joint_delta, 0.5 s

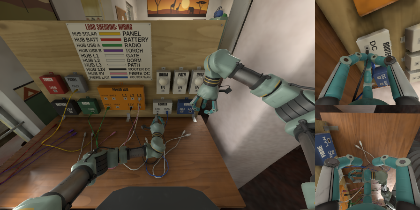R joints 96 38 -77 89 146 -136 -47, 535 -231 266, 0 0 -100, -87 49 0, 27, tips 0 -22 133, 18 11 133, -18 11 133. L joints 51 12 -86 84 -16 -87 -47, 662 0 99, 100 -2 1, -1 18 98, 1, tips 0 8 145, 7 -5 145, -8 -4 145. Torso joints 359. Base. Head 0 36. Camera 115 -1 609, 81 0 -59, 0 -100 0

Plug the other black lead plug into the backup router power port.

R500500500499500500501501t500500500i501499500m500500500 L511491498467498524505502t500487492i483511488m518510488 B500500500
